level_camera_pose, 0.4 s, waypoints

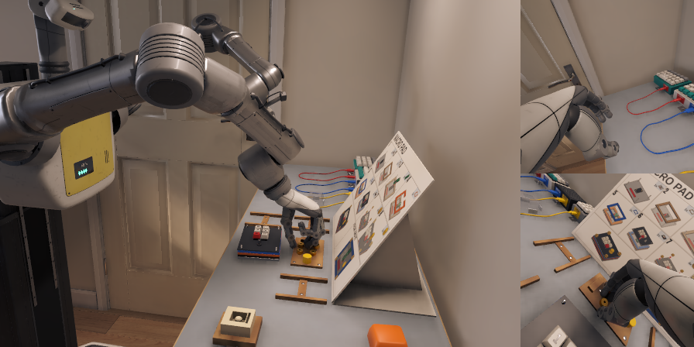R 108 458 916, 0 100 0, 99 0 14, 18, tips 16 33 135, 25 68 135, 7 67 134, -11 44 71. L 59 318 1355, 32 95 6, -2 7 -100, 45, tips 14 -20 134, 26 -81 135, 7 -82 135, -11 -43 71. Base. Camera 481, 1 30 95, 100 -2 0
R527615479500600500599500514018t500500500i500500500m500500500r500500500 L515579589532595506498507400045t500500500i500500500m500500500r500500500 B500500500

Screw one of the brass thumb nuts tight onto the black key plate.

R527615479500600500599500514014t501505500i500497500m500498501 L515580589t500501500m500499500r500500499
